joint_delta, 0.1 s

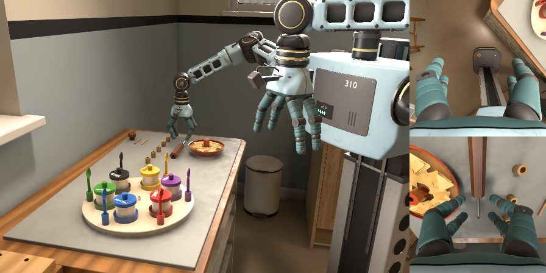R joints 36 108 -69 86 -71 61 -164, 280 -640 70, 0 0 -100, 76 -65 0, 40, tips 18 -28 131, 19 28 131, -19 28 131, -19 -28 131. L joints 143 37 -119 105 -50 87 -34, 411 139 335, 0 0 -100, 0 -100 0, 112, tips 19 66 131, 19 -66 131, -19 -66 131, -19 66 131. Torso joints 667. Base. Camera 864 659 561, -44 -83 -33, -89 46 2

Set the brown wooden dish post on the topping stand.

R386517568500553465483501t500500500i500500500m500500500r500501500 L500500500500500500500500 B500500500
